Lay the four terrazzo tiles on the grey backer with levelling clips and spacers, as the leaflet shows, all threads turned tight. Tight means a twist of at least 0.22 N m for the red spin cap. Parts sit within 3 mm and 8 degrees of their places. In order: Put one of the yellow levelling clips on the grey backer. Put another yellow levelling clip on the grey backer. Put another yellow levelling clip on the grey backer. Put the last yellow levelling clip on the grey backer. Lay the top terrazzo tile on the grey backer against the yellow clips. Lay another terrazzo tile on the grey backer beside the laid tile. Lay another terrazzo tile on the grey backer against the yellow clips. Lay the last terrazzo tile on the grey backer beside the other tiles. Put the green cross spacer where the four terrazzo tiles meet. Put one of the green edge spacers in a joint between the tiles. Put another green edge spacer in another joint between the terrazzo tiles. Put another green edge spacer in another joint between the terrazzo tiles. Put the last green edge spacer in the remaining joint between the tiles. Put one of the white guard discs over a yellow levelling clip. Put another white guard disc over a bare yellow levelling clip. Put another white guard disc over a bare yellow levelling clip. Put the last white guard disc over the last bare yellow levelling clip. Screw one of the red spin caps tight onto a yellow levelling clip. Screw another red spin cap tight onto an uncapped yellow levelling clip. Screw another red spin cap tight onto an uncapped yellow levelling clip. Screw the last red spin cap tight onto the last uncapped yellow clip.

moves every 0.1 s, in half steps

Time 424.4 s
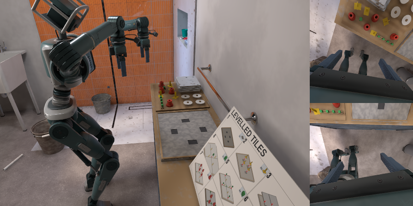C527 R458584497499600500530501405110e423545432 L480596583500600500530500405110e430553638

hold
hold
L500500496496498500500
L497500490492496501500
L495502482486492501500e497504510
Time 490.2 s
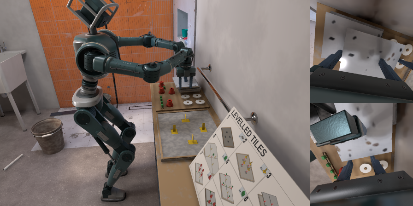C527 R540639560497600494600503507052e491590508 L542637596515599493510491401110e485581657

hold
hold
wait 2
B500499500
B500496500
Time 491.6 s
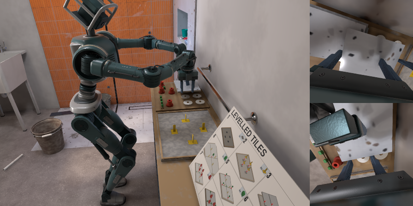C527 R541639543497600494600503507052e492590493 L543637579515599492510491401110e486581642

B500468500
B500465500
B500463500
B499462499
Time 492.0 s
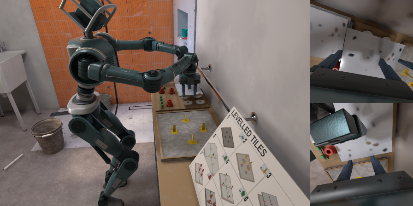C527 R542639528497600494600503506052e493590479 L544637564515599492510491401110e487581628

B500461499
B500460499
B500460500
B499460500
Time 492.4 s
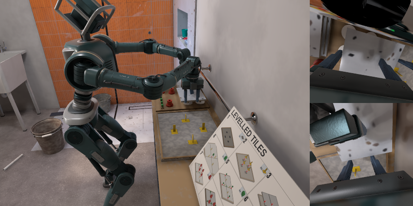C527 R543639511497600494600503506052e494590462 L545637547515599492510491401110e488581611

B499460500
B500461499
B500462499
B500464499
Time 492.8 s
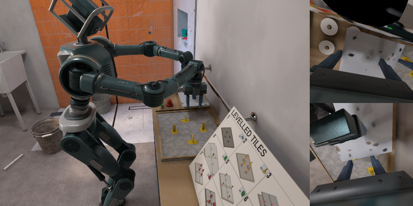C527 R543639495497600494600504506052e494590445 L546637531515599492510491401110e489581594

B499466500
B499467500
B500470499
B500472499
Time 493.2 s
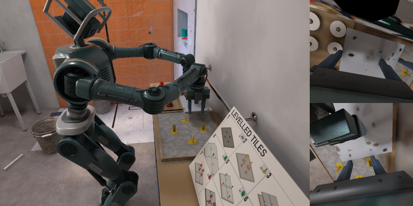C527 R544639481497600494600503506052e495590431 L546636517515599492510491401110e489581580

B500476500
B500479500
B500482500
L497492472 B500485500
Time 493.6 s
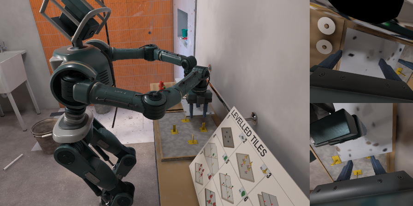C527 R544639473497600494600503506052e495590422 L547637508515599492510491401110e490581571

B500489500
B500493499
hold
hold
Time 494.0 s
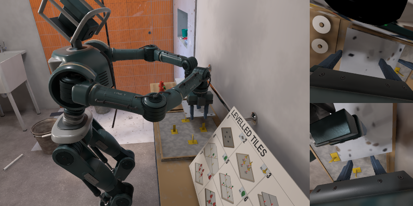C527 R544639470497600494600503506052e495590418 L547637506515599492509491401110e490581567

hold
hold
hold
R505502528 L507500470
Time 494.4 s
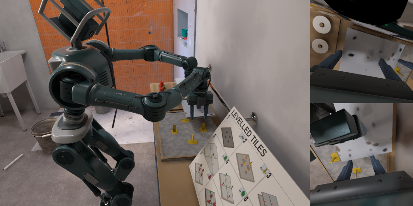C527 R544639470497600494600503506052e495590418 L547637506515599492509491401110e490581568

R516514529 L518512471
R516534529 L518530471
R509546529 L510540472
R501544529 L501540472
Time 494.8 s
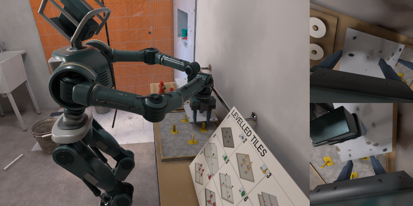C527 R548647470497600495600504506052e495592421 L551645506515599492509490401110e491585565

R497532530 L497530472
R495520529 L496516470
R494510527 L496506470
hold
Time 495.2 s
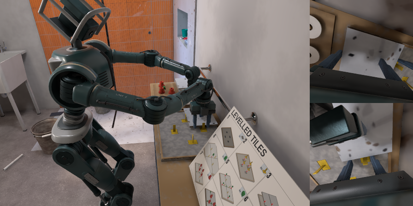C527 R548652470497600494600503506052e495595422 L551649506515599492509490401110e490588564

hold
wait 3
R495494523 L495494466
R494496519 L492494463
R490498516 L491496459
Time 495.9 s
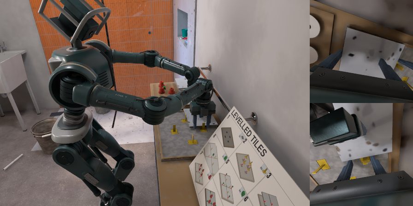C527 R548652469497600494600503506052e495595421 L550650505515599492509490401110e490588563

R491498518 L491496461491500499500
R493500523 L495500464
R496502527 L496500470
R497502528 L497498472
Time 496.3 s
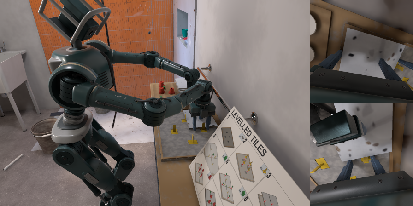C527 R547653468497600495600504506052e494596420 L550651504515599492510491401110e490589562

R497500530 L498494473
R497498530 L498494473
R497498530 L498496473
hold
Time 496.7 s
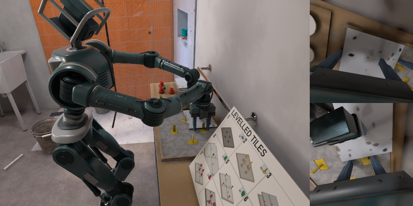C527 R547654468497600494600504506052e494596421 L550651504515599492510491401110e490589562

R497496530510494499500 L497496472
hold
hold
hold
R499496521506496500500 L498496480491502499500
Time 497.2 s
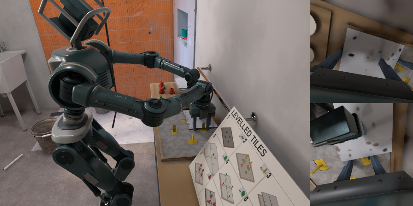C527 R547655468497600495600504506052e494596421 L550652504515599493510491401110e490589562

R499496515504498499500 L498498486494502500500
R499498511 L499498492496500499500
R500498506502498499500 L499498498498500501500
R499498503 L500498500500500500500
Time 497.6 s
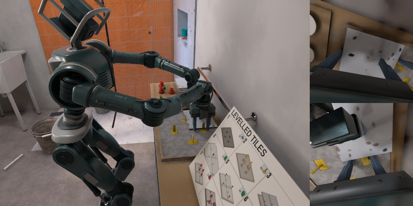C527 R547654468497600494600504506052e494596421 L550652504515599493510491401110e490589562

R500498500502500499500 L499496504
R499496496 L499492504
R499492492 L501486504
R500484494 L501476502
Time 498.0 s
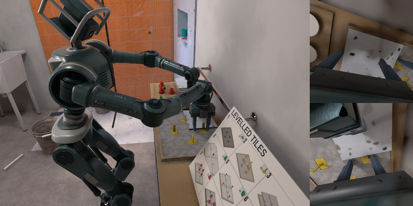C527 R547653467497600495600503506052e494596420 L550649505515599493510491401110e490589563

R501472496 L501466502
R500460500 L499456503e504472505
R499454503500500500508 L497452503
R498462513 L494464519499500503500
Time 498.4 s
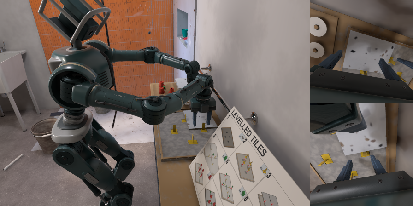C527 R547645468497600495600503506058e495593419 L550640505515599493510491401110e491584564

R494474527 L487482538496500508500
R490488547503500501500 L482494561495500510500
R488492561504500501500 L478498574494502513500
R489496563 L479500576494502513500
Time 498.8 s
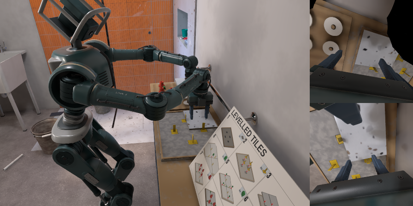C527 R545643478497600497600503506060e496592424 L546639518508599489510488401110e488584575

R490496554502502499500e507492534 L480500568495500512500
R493496538502502499500 L484502547497500509500e485496537
R497498522 L491500530
R498500513 L495498516
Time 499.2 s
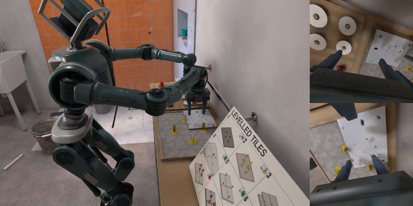C527 R544642485497600498600503505060e497591429 L543639527502599486511486402110e485584583

R498500507 L497500509501500502500
R499500504
hold
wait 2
B500501500
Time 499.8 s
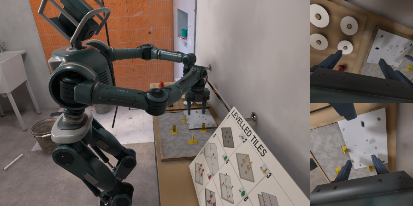C527 R544642486497600498600503505060e497591430 L543639528502599487511487401110e484584584

B500504500
B500507500
B500511500
B500515500
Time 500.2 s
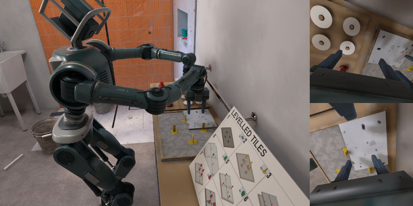C527 R544642488497600498600503505060e497591433 L543639531502599487511487401110e484584587

B500519500
B500522501
B500525501
B500528500
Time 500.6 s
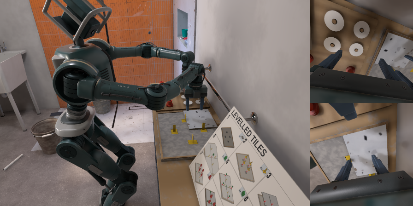C527 R544642496497600498600503506060e496591442 L542639539502599487511487401110e484584596

B500531500
B500533501
B501535501
B501537500
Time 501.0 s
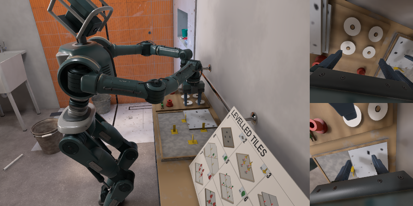C527 R543642511497600498600503506060e496591456 L541639554502599487511487402110e483584609

B500539500
B500539501
L498500501 B500540501
B500540501
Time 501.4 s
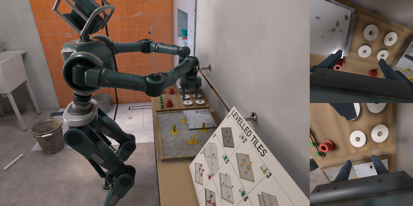C527 R542642528497600498600503506060e495591472 L540639571502599487511487402110e482584626

B500540500
B500540500
B500539500
B500537501
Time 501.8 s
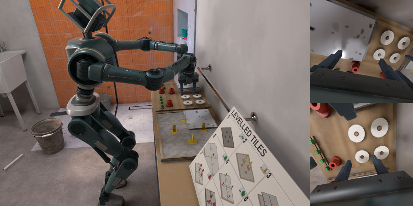C527 R541642545497600498600503506060e494591489 L539639587502599487511487402110e481584643

B501536501
B501534501
B500531500
B500528500
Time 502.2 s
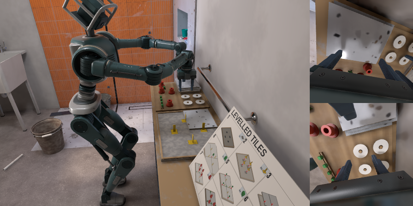C527 R541642560497600498600503506060e494591504 L539639602502599487511486402110e480584658

B500526500
B500523501
R500500500 B500520501
B500516500
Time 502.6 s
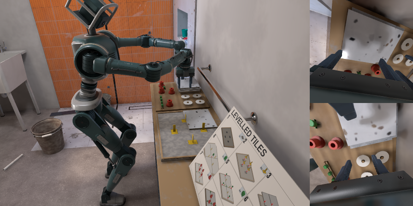C527 R540642570497600498600503506060e493591514 L538639612502599487512486402110e479584668

B500512500
B500508500
B500504500
hold
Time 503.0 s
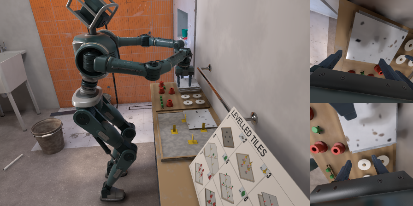C527 R540642573497600498600503506060e493591517 L538639616502599487512486402110e479584671

hold
hold
hold
R516504503500500500480 L517504501
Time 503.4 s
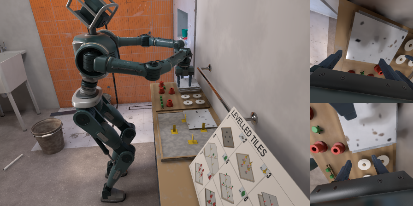C527 R540642573497600498600503506060e493591517 L538639616502599487512487402110e479584671

R534508508 L534508500
R546514513 L546516498500502500500
R546518513 L547520498
R531524511 L532524496
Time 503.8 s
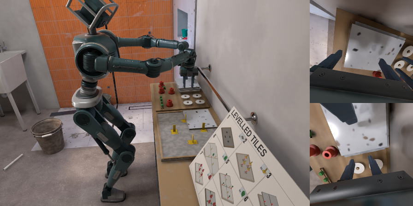C527 R548644575497600498600503506040e493589527 L546642616501599487511487401110e482585663

R512528511 L515528493
R502520514 L505520488
R499506517500498500500 L503506482
R500498519 L502498480
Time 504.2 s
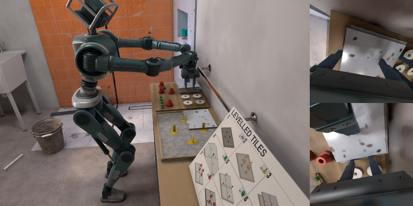C527 R549648578497600498600503507040e493590532 L548646613501599487511487401110e483587660

R498496521 L500498479
R495496525502496499500 L500496475
R494492527 L499492471
R492480528 L499480471
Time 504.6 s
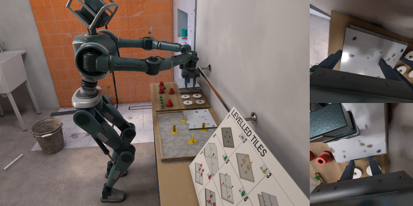C527 R550648578497600495600503507040e492589535 L548646613501599490511490401110e484587658

R490466528 L497464471
R483462524 L489458466491502499500
R472464517 L479460460
R454474506 L460472448e495488518
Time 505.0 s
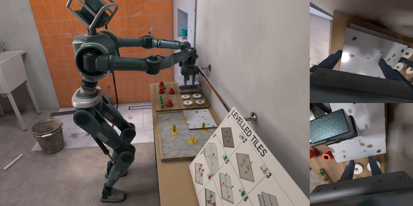C527 R548642577497600494600503507040e493588531 L547640612501600490511490401110e483584660

R434484496 L440480437
R414490485e494520403 L420486427
R404488480511496501500 L410486421
R398488478 L403486420
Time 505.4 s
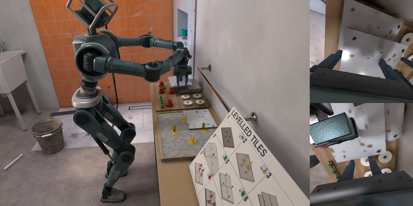C527 R534640569498600494600502507040e492591511 L532639604501600491511491401110e481583666

R398490478 L403484420
R404490480 L411484423e500500500
R414492485 L420486427e503496495
R432492496 L438488438487500500500
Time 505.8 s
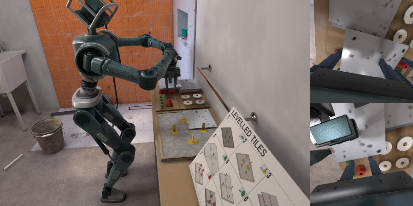C527 R516639559498600494600502507040e487594495 L514638595502600492511492401110e481583667

R449494506509496503500 L456488447
R467494515 L473488456
R477496520 L484490463
L492490467
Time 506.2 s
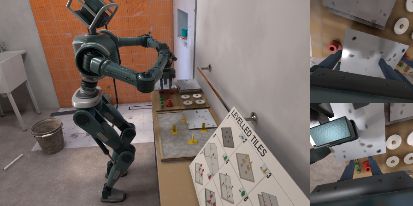C527 R510639556497600493600503507040e485595490 L508637591501600492511492401110e481583667

hold
hold
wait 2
B500499500
B500497500
